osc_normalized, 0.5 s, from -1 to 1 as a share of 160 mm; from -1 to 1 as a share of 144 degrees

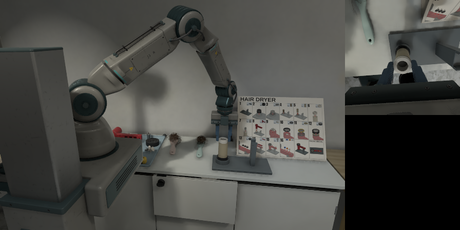R 443 -408 128, 1 0 -100, 2 -100 0, 40. Base. Camera -568 -400 557, 93 20 -31, 21 -98 -2

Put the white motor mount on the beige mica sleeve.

[0.000, -0.003, -0.014, 0.000, 0.000, 0.000, 0.06, 0.000, 0.000, 0.000]
